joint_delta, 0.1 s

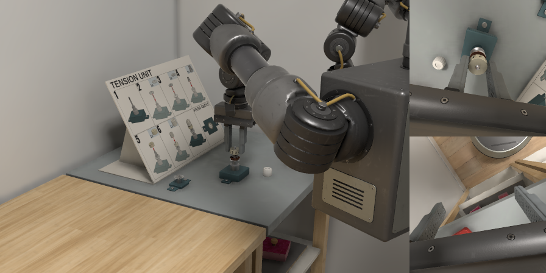R joints 125 16 -93 139 -69 35 -148, 306 -125 190, -10 -10 -99, -10 99 -9, 110. L joints 110 -10 -123 68 -62 32 105, 583 -8 84, 0 0 -100, 90 44 0, 29. Torso joints 685. Camera -559 951 637, 76 -57 -33, -60 -80 1

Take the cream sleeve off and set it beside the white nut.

R500500500501500500501500 L525503513506484517497497
